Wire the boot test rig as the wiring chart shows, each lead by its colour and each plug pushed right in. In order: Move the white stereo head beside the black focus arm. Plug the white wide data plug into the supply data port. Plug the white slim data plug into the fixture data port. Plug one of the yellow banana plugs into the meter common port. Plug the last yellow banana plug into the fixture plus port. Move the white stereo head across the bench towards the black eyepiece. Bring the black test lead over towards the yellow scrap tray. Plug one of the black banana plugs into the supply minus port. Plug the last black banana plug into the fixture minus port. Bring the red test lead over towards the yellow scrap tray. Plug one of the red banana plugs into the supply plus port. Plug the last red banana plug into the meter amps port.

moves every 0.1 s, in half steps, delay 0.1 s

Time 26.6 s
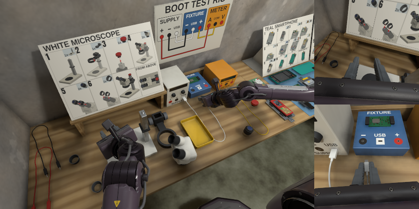C550 R558679413466569564588500547011e659619357 L452635336449550570581500559034e480590210

R502462512478544538500
R502478514469562554500
R504484514465574564500
R506486514465578568500
R504486516465580568500
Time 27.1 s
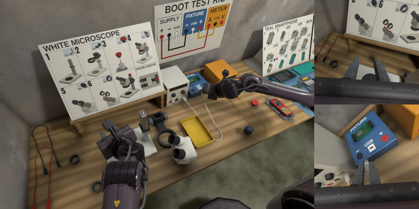C550 R558671416467570563588547493011e659627353 L452635336449550570581500559034e480590210

R506488518465580568500
R506490518465580568500
R506488520465580568500
R504488520467580568500
R504488518467582568500
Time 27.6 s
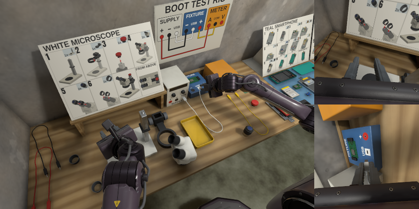C550 R559668422470571563513569429011e652641343 L452635336449550570581500559034e480590210

R506488518469582568500
R506488518469580568500
R506492516471580568500
R504496514473576562500
R504498510477564554500
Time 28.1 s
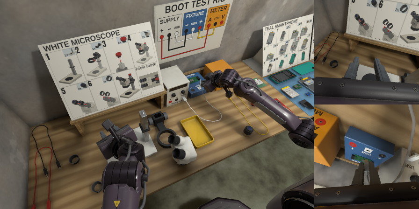C550 R560666427473572564424524440011e641648334 L452635336449550570581500559034e480590210

R504508508486542536500
R504520508494520516500
R504526506498506506500
R502526502
R502516498
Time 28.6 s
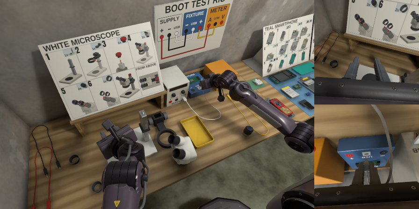C550 R560671429474572564407500462011e636650330 L452635336449550570581500559034e480590210

hold
R502498498
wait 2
R500500498
R500504498500500498500
R500506500
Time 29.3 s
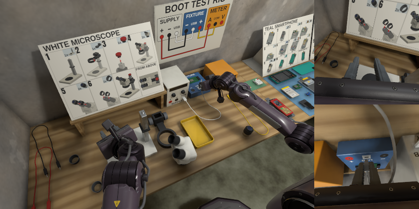C550 R560672429474572564407500462011e636650330 L452635336449550570581500559034e480590210

R502508500
R502510498
R502510498
R504512498
R504514500
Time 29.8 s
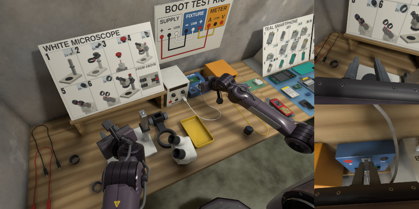C550 R559674429474572564407501462011e636650330 L452634336449550570581500559034e480590210

R504518500
R504520500
hold
hold
hold
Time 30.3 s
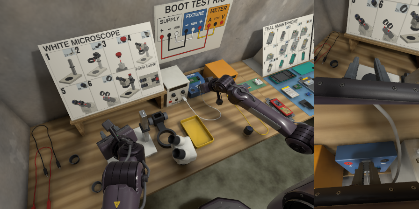C550 R559676429474572565407501462011e636650330 L452634336449550570581500559034e480590210

R502504498
R502498498
R502496498
hold
hold
hold
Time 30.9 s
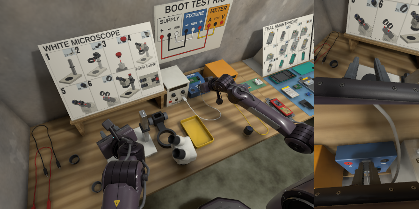C550 R559676429474573564407501462011e636650330 L452635336449550570581500559034e480591210

R502496498502500500515
hold
hold
hold
hold
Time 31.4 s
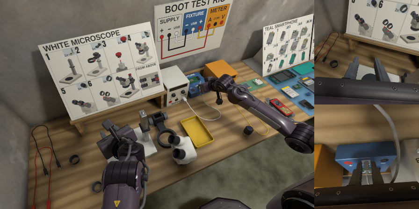C550 R559675429475572564407501462026e636650330 L452634336449550570581500559034e480590210

R504500500
hold
hold
hold
R506486488
R512470478
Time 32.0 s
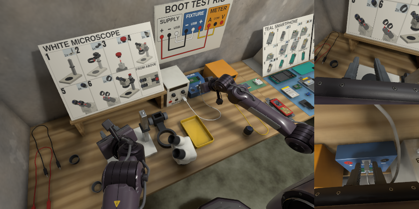C550 R559675429475572564407501462026e636650330 L452635336449550570581500559034e480590210

R520454464
R533446454502494496503
R553452447510468472500
R573464443521442444500
R585476451527428430500
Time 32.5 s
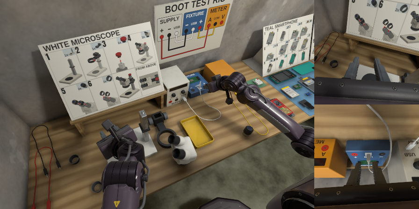C550 R566664419474572564412510453026e644654326 L452635336449550570581500559034e480590210

R588486465529424428500
R578494479529422426500
R566498487527422424500
R564498491527424422500
R566500493527424422500
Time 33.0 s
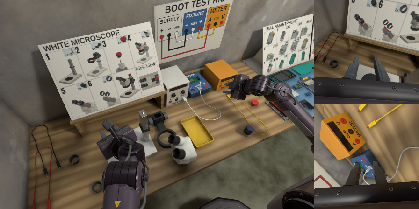C550 R587660410477571566488565425029e662655321 L452634336449550570581500559034e480590210

R566502495525424424500
R562504499523424424500
R560510503523424424500
R560520507521424424500e594426531
R560540521521428426500e594416523
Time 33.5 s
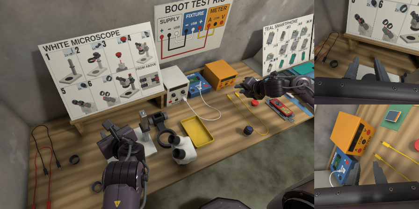C550 R604662409481571568579552468029e681646326 L452634336449550570581500559034e480590210

R556558531519432432500e580418517
R544552531515450448500
R526534520510468468500
R510516510504484484500
hold
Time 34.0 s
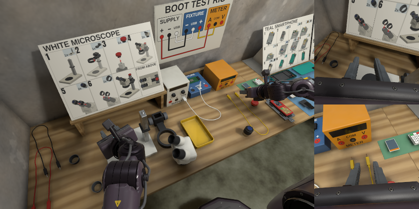C550 R616673416483571569597501522029e698628330 L452634336449550570581500559034e480591210

hold
hold
hold
R498510508500496500496
R496522518500494502493
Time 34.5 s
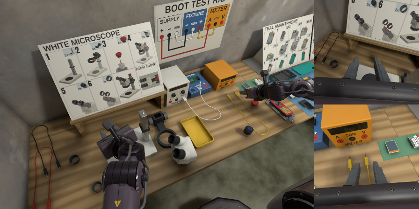C550 R616674417483571569597499524029e698628330 L452634336449550570581500559034e480591210

R492532526502490502500
R490540530502488502500
R494538526500492500500
R498528516500496500500
R498522508
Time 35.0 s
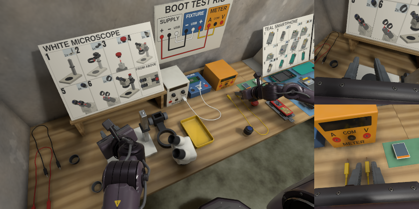C550 R614684424478571567595500532022e695630332 L452634336449550570581500559034e480591210

R500520504
R502512500
hold
hold
R500498498500500500478
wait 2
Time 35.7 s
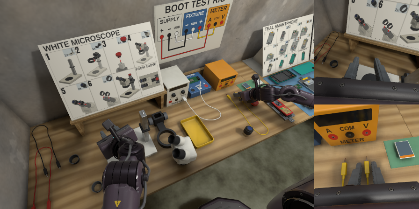C550 R614688425477571567595500532022e694631332 L452634336449550570581500559034e480591210

hold
hold
hold
hold
hold
R502482500
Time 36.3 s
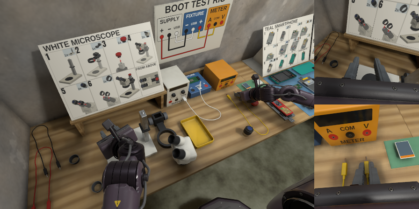C550 R614688425477571567595500532010e694631332 L452634336449550570581500559034e480591210

R500466500
R490454500500498500500
R476454500500496500500
R462472508500494500500
R456496515500494500500
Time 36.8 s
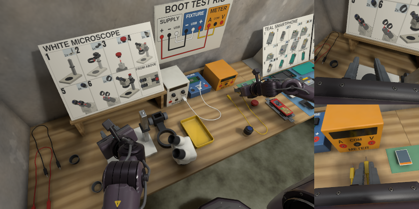C550 R610678425476570567594500534010e693630334 L452634336449550570581500559034e480591210

R468506524
R484502526500498502500
R496500514
hold
R502498498502500500500
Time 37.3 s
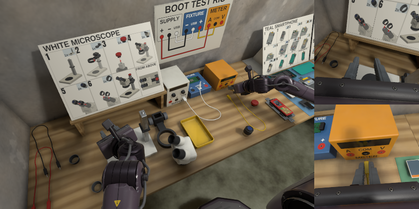C550 R604679431474571566593500537010e686632338 L452635336449550570581500559034e480591210

hold
hold
hold
R500500500
R498500504498500500500
R498500506
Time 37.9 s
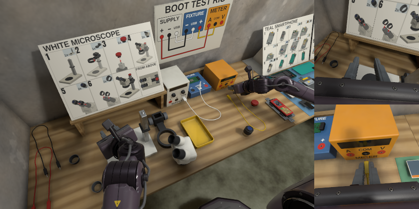C550 R603679431474570566593500537010e686632338 L452634336449550570581500559034e480591210

R498498508
R498498508
R498498508
R498498508
R498498510
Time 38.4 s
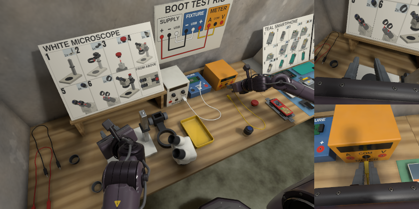C550 R602679433474571565593500537010e684632340 L452634336449550570581500559034e480591210

R496500512
R496500510
R496500510
R496500512
R496500514502500500500
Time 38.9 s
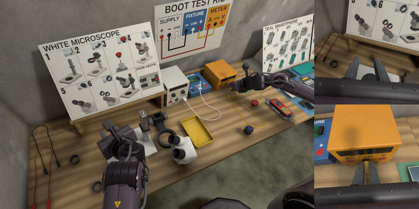C550 R602679435474571565593500537010e682632341 L452634336449550570581500559034e480591210

R494500516
hold
R502500500
hold
R500500500500500500500
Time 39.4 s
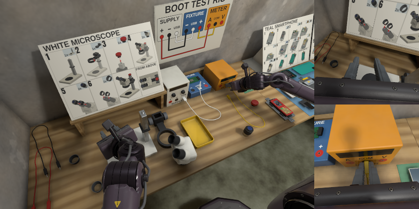C550 R601679436474571566593499537010e681632341 L452635336449550570581500559034e480591210

hold
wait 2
R500500500
R500500498
hold
hold
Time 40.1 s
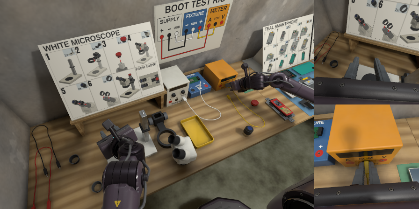C550 R601679436475571566593499537010e681632341 L452634336449550570581500559034e480591210

R502500498500500502515
hold
hold
hold
hold
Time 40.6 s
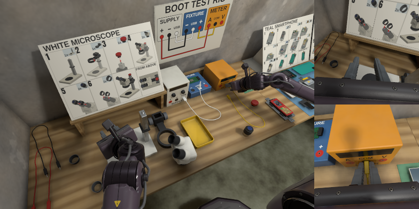C550 R601679436474571566593500537020e681632341 L452634336449550570581500559034e480591210

hold
R502498498
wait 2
R506484488
R510470476
R515458460
R517458444500500500504
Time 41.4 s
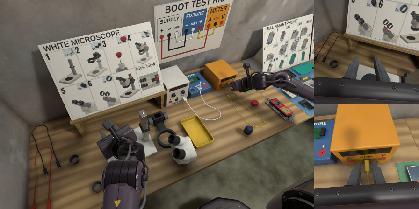C550 R602676433474571566593500537025e684631340 L452635336449550570581500559034e480591210

R511480426500502500500
R505508416500504500500
R501516430
R501514454500502500500
R500508478
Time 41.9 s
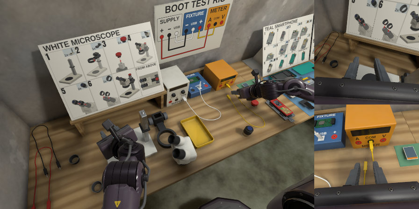C550 R604673415475571566594500535029e693630334 L452634336449550570581500559034e480591210

hold
hold
hold
R498508508500504500496
R494522518500508500493
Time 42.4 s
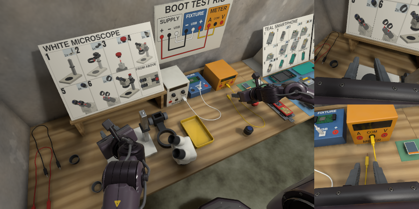C550 R604674413476571567594500534029e694630333 L452634336449550570581500559034e480591210

R490534526500512500500
R490540532500516500500
R492536526500512500500
R496528516
R500522508
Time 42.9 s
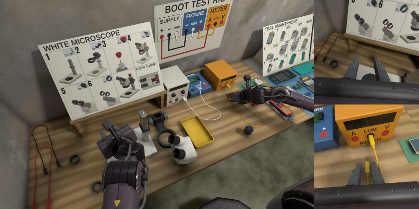C550 R601684420483571568597500524022e686634336 L452635336449550570581500559034e480591210

R502518504
R502510500
R502504500
hold
R502498498500502500478
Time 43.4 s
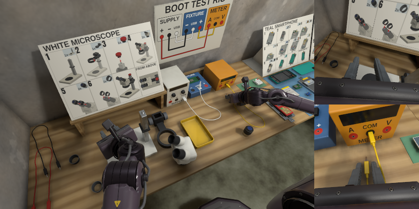C550 R601688421483571568597500524022e685635336 L452634336449550570581500559034e480591210

hold
hold
hold
hold
hold
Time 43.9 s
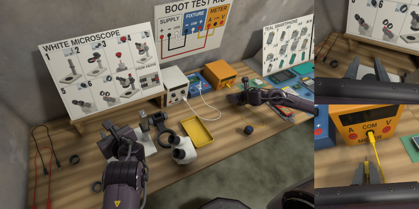C550 R601687421484571569597500523010e685635336 L452634336449550570581500559034e480591210

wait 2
R502486500
R500470500
R500448500
R498434500500502502500
R490436502496518518500
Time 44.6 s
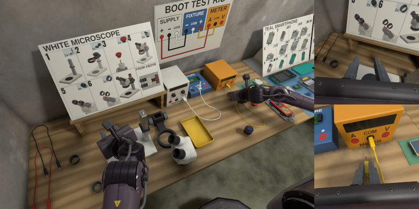C550 R601681421484571569597500523010e685634337 L452635336449550570581500559034e480591210

R482446506490536538500e456540489
R474456512485554556500e438554481
R470462514481566568500
R466464514479572574500
R466468514479574574500
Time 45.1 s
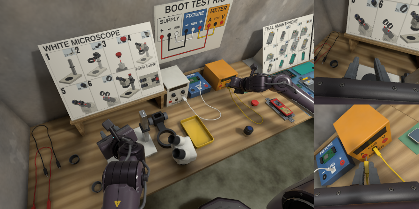C550 R595667423481571568590539484010e672645333 L452635336449550570581500559034e480591210

R466474514479574574500
R464476516479574574500
R464482516477572574500
R464488516477572574500
R466494514475574572500
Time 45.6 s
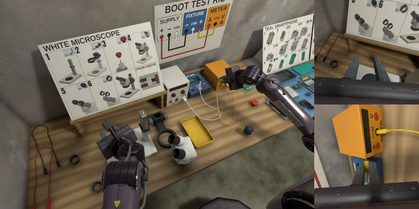C550 R584661428478571567514570430010e653653328 L452635336449550570581500559034e480591210

R462500516475572572500
R464506518475572572500
R466506514475572572500
R472508510475566566500
R480512506479556556500
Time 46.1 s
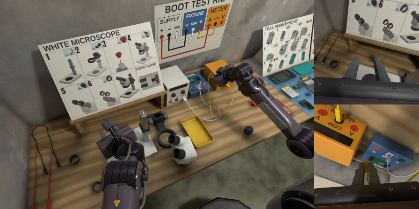C550 R574661432475571566426530439010e636653326 L452635336449550570581500559034e480591210

R486520504488534534500
R492528504494514514500e474496492
R498530502
R500528500
R502516498502500500500
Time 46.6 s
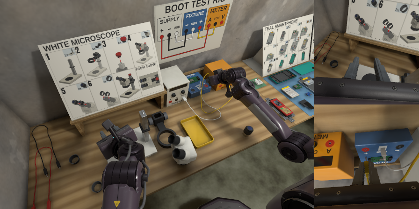C550 R570668434473571565408500462010e627652322 L452635336449550570581500559034e480591210

hold
hold
hold
hold
R504500500
R504502502
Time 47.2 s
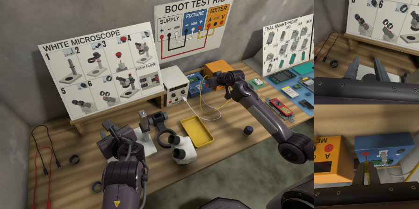C550 R570670434473571566408500462010e627653321 L452635336449550570581500559034e480591210

R504506500
R502506498
R502508498
R502508498
R502510498
